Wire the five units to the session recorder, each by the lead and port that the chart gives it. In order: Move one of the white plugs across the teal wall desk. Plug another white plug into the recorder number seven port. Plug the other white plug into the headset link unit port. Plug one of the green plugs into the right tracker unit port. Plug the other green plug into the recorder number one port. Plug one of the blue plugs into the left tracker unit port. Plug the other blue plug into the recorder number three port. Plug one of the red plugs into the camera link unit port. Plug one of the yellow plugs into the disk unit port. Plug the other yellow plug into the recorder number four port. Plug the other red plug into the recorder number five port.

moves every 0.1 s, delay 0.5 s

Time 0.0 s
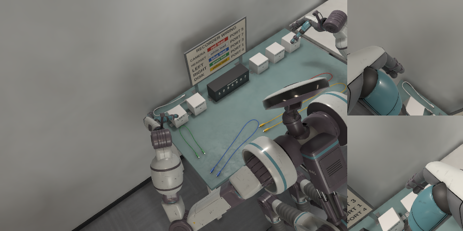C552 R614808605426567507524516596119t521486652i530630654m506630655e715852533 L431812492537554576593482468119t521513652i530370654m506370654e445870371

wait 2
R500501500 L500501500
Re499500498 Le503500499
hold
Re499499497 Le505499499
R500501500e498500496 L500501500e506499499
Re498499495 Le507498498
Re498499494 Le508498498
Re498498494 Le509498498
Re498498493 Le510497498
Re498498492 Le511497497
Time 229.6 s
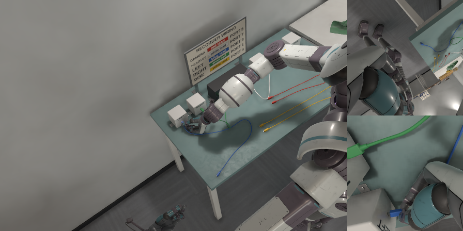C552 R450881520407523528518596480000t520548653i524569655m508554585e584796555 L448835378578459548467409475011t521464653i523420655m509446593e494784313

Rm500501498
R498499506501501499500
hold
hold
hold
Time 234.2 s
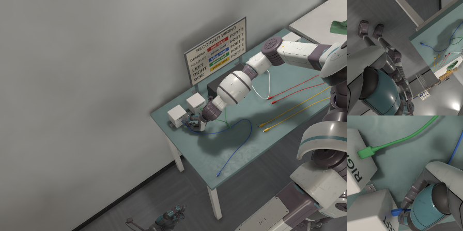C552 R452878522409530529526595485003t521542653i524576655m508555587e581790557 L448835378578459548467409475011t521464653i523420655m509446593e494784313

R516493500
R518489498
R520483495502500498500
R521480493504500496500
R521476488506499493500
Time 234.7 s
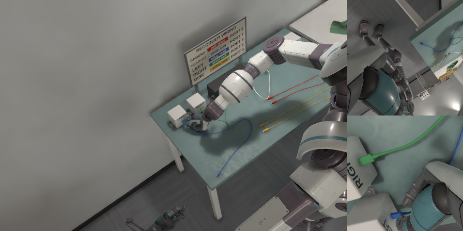C552 R455878522409530529526595485012t521535653i523581655m508554593e583790558 L448835378578459548467409475011t521464653i523420655m509446593e494784313

R522476484508499490500
R522475482510498488500
R522476481511498487500
R520476481511499487500
R518478482510500488500
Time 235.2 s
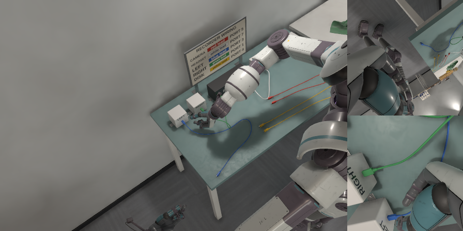C552 R466870520410532530530595488012t521535653i523581655m508554593e589786563 L448835378578459548467409475011t521464653i523420655m509446593e494784313

R514484487507500491500
R509490492505500494500
R504495496
hold
hold
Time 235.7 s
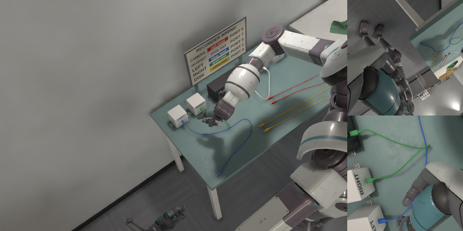C552 R479857510417545534550586506012t521535653i523581655m508554593e583778563 L448835378578459548467409475011t521464653i523420655m509446593e494784313

hold
R501501498500498500500
R502501496500496499500
R504502494500493498500
R506503491499489498500
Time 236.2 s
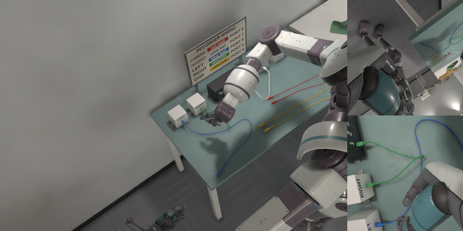C552 R482853508421549536556582511012t521535653i523581655m508554593e578776562 L448835378578459548467409475011t521464653i523420655m509446593e494784313

R508505488498486497500
R509506486498484496500e506492507
R509506485498482496500
R509506485498482496500
R509505486499482498500
R509504485500482499500
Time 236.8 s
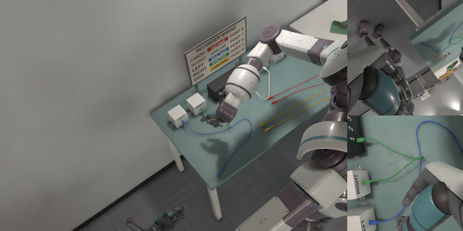C552 R483855504419551528556581517012t521535653i523581655m508554593e579775563 L448835378578459548467409475011t521464653i523420655m509446593e494784313

R509504486501483500500
R509504486502483502500
R509504485503483504500
R509502485503483504500
R508502485503483504500
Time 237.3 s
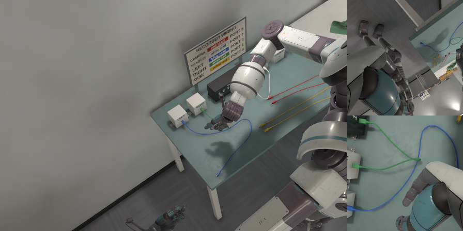C552 R488858495417556500553578533012t521535653i523581655m508554593e583772566 L448835378578459548467409475011t521464653i523420655m509446593e494784313

R508502486504483505500
R508502486505483505500
R508501487506484506500
R507501487507485506500
R506501488509486507500
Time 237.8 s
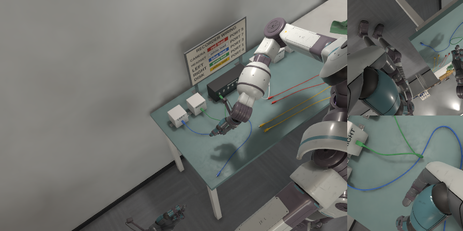C552 R493860486419554476537578551012t521535653i523581655m508554593e586771568 L448835378578459548467409475011t521464653i523420655m509446593e494784313

R505500488510487507500
R506501488510488507500
R506501489510487508500
R506501489510487508500
R506500489510487508500
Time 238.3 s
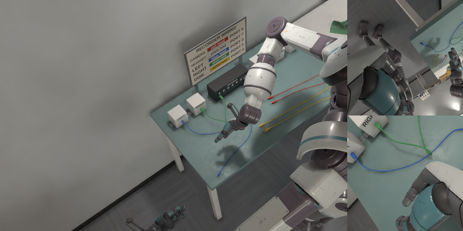C552 R497860478424550458511574566012t521535653i523581655m508554593e587770569 L448835378578459548467409475011t521464653i523420655m509446593e494784313

R506501488510487508500
R506502487510488507500
R506505487511488507500
R506509486512488507500
R507512485512488507500
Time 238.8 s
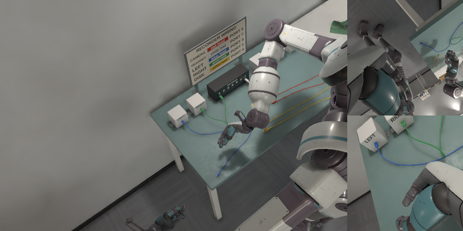C552 R500860471429549449484559579012t521535653i523581655m508554593e586772568 L448835378578459548467409475011t521464653i523420655m509446593e494784313

R507514485513489506500
R508515484513490506500
R508516483513490506500e482510484
R507516484513489506500e475503481
R506514486512490505500e470497480
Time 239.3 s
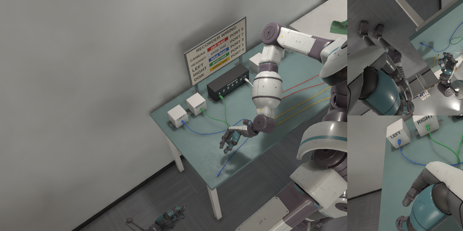C552 R504862463436551443458538582012t521535653i523581655m508554593e582774565 L448835378578459548467409475011t521464653i523420655m509446593e494784313

R505511488510493504500e471496480
R504509492506495503500e478497484
R502505495504497502500e486497489
Re493498494
hold
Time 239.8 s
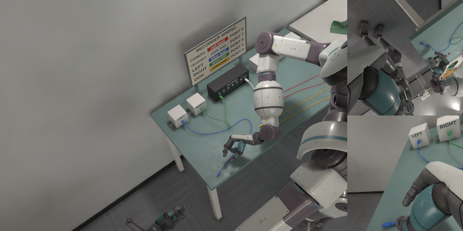C552 R508871455441558444439512578012t521535653i523581655m508554593e572778557 L448835378578459548467409475011t521464653i523420655m509446593e494784313

R500500500500500500500
hold
R499501500
R496502498500499500500
R491503495
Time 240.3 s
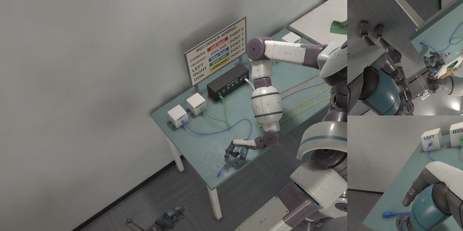C552 R510875451442561446432500573012t521535653i523581655m508554593e562777550 L448835378578459548467409475011t521464653i523420655m509446593e494784313

R483506492500498500500
R477509488
R474510487500498500500
R475510488500497500500
R480511491
R487511494500499500500
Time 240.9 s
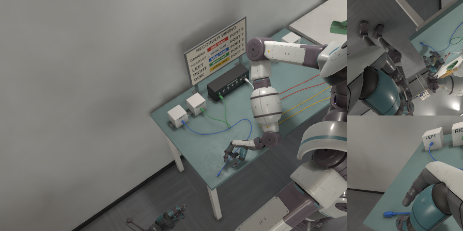C552 R508876449443561445431500572012t521535653i523581655m508554593e560777548 L448835378578459548467409475011t521464653i523420655m509446593e494784313

R494511497
R498511499
R501510500
R501506500
R500504500t498500500
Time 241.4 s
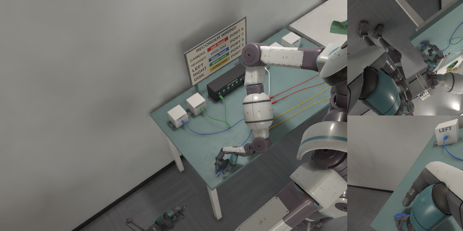C552 R496881444445561443428500569012t521535653i523581655m508554593e555779542 L448835378578459548467409475011t521464653i523420655m509446593e494784313

hold
Rt497504499i500496499m500500499
R500503499501500499500t498508498i501493498m500499496
Rt498510498i501491498
R499502500m500500496
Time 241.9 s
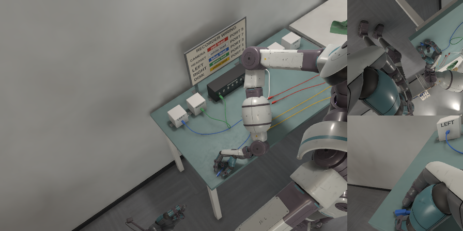C552 R495886443445561442428500569011t524536653i523580655m508554593e554782540 L448835378578459548467409475011t521464653i523420655m509446593e494784313

Rt497507498i500495499m500500496
Rt497508498i501494499m500500496
Ri501494499m500500496
Rt498508498i501493498m500500496
Rt498509498i501492498m500500496
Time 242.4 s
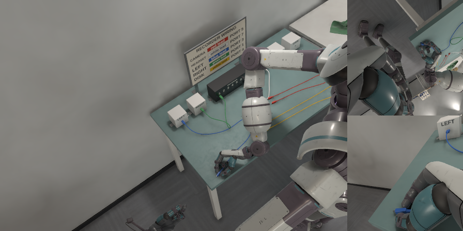C552 R495886443446561443428501569000t525543652i525572653m509554588e554782540 L448835378578459548467409475011t521464653i523420655m509446593e494784313

Rm500500497
Rm500501497
Rt498510497i502491497
R499499500m500502499
R499495500
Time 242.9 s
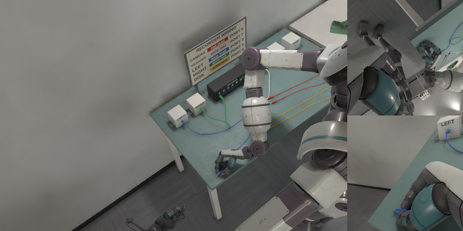C552 R495886443446562443428501569000t525545652i525571653m509554582e554782540 L448835378578459548467409475011t521464653i523420655m509446593e494784313

R498487499500501501500t498508498i501493498
R496479497499502502500t499504499i500497499
R493472493498505503500t499502499i499498499
R490466489497507504500
R487463489495510506500t500504499i500496499m500499500
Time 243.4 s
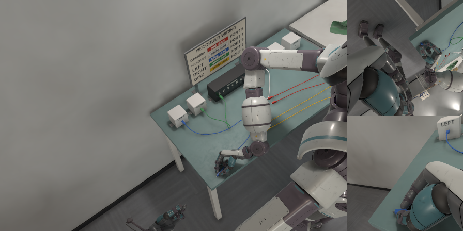C552 R495886443446562443428501569000t524546652i525570653m509556579e554782540 L448835378578459548467409475011t521464653i523420655m509446593e494784313

R486463492494512508500t501506499i501494499
R489466497492512509500t501507498i501493498
R492469502491512510500t501508498i501492498
R494473507490513510500t501509497i502491497
R496475511489513510500t501511496i502489496
